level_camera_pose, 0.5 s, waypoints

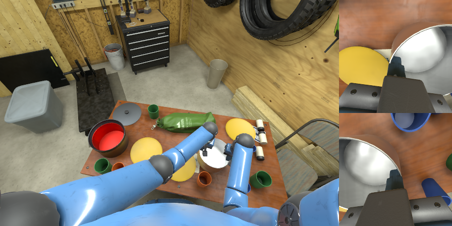R 341 833 284, -1 100 0, 92 1 -39, 0. L 196 832 346, 1 100 0, 92 -1 -39, 0. Base. Head 0 54. Camera 927, 0 81 59, 100 0 0
R585708321499600500592501461000 L549708336501600500592499461000 B500500500 E500500

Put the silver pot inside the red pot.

R586702321500600500592500461001 L548701337500600500592500461000
